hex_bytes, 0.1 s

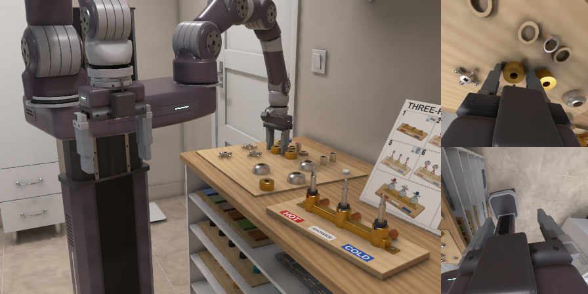R -175 231 709, 0 100 0, -77 0 -64, 94. L 199 464 1529, -1 100 -1, 67 0 -74, 56. Base. Camera 491, 0 29 96, 100 1 0

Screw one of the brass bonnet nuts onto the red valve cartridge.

8008008008008008000008057FF805800800800683800800800
